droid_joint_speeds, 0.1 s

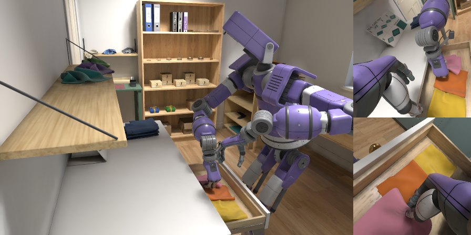R joints 76 7 -94 83 58 -66 -19, 352 83 734, 6 -40 -91, -14 90 -41, 1, tips 15 37 125, 21 51 126, 6 53 126, -13 50 122. L joints -47 84 57 131 -89 46 161, 355 270 962, 0 0 -100, -64 76 0, 55, tips 15 -12 125, 21 -82 125, 4 -82 125, -13 -82 122. Torso joints 456. Base. Camera 806 1067 1460, -25 -91 -33, -96 26 2

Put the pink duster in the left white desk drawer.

[0.00, 0.01, 0.02, -0.02, 0.06, 0.03, -0.07, 0.82, -0.006, -0.055, 0.007, 0.000, 0.050, 0.005, -0.004, 0.037, 0.001, 0.000, 0.019, 0.000, 0.00, 0.00, 0.00, -0.01, 0.01, 0.00, -0.02, 0.43, 0.000, 0.000, 0.000, 0.000, 0.000, 0.000, 0.000, 0.000, 0.000, 0.000, 0.000, 0.000, 0.000, 0.000, 0.000, 0.00]
